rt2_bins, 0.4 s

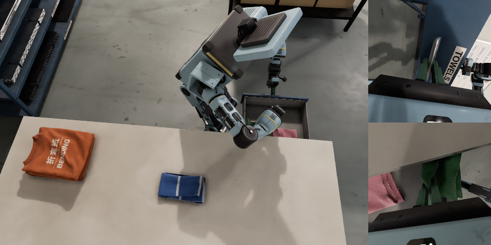R 395 -136 777, -19 -20 -96, -86 -45 26, 9. L 346 190 684, 46 -83 -33, 16 -29 94, 12. Base. Camera 480 -1023 2418, -28 36 -89, 83 56 -3

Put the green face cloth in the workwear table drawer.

0 146 137 108 133 118 128 244 128 128 128 128 128 128 241 128 128 128
